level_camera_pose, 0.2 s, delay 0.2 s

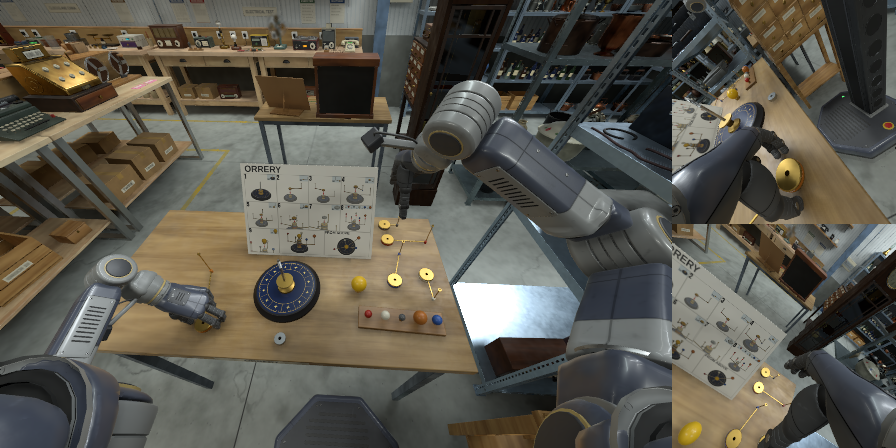R 142 321 393, 0 100 0, 4 0 100, 96, tips 15 -12 123, 21 106 124, 4 106 125, -13 107 122, -28 104 102. L -355 618 225, 0 100 0, -100 0 5, 62, tips 15 -9 124, 24 -85 125, 6 -86 125, -10 -40 66, -22 -39 60. Base. Camera 1483, 0 72 69, 100 0 0
R535580348500600500504500600096t500500500i500500500m500500500r500500500l500500500 L411654306500600500400500505062t500500500i500500500m500500500r500500500l500500500 B500500500

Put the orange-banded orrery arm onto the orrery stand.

L411654306500600500400500505047t500492500i500509500m501509500r500500499l500500501
